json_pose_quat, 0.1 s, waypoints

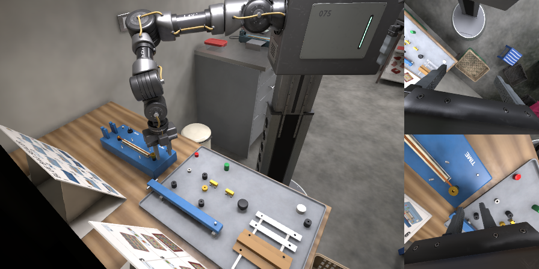R 308 -583 110, 1 0 -100, -50 87 0, 35. L 295 113 466, 0 0 -100, 0 100 0, 110. Camera 922 -393 714, -77 -5 -64, -5 100 -2
{"right": {"position": [0.308, -0.583, 0.110], "rotation": [0.003, -0.259, 0.966, -0.001], "gripper": 0.035}, "left": {"position": [0.295, 0.113, 0.466], "rotation": [0.000, 0.000, 1.000, 0.000], "gripper": 0.110}}

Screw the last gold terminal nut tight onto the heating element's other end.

{"right": {"position": [0.363, -0.480, 0.080], "rotation": [0.002, -0.671, 0.742, 0.002]}, "left": {"position": [0.296, 0.113, 0.466], "rotation": [0.000, -0.007, 1.000, 0.000]}}
